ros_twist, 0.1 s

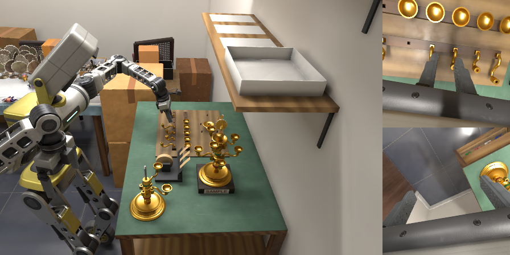R 280 -319 348, 0 0 -100, 0 100 0, 110. L 401 408 110, 30 5 -95, 18 -98 1, 28. Base. Camera 735 -818 966, -14 80 -58, 98 21 5

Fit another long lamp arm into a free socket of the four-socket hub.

right_twist: {linear: {x: 0.000, y: 0.000, z: 0.000}, angular: {x: 0.00, y: 0.00, z: 0.00}}
right_gripper: {position: 0.110}
left_twist: {linear: {x: -0.002, y: 0.051, z: -0.080}, angular: {x: -0.03, y: 0.07, z: 0.12}}
left_gripper: {position: 0.028}
cmd_vel: {linear: {x: 0.000, y: 0.000}, angular: {z: 0.00}}
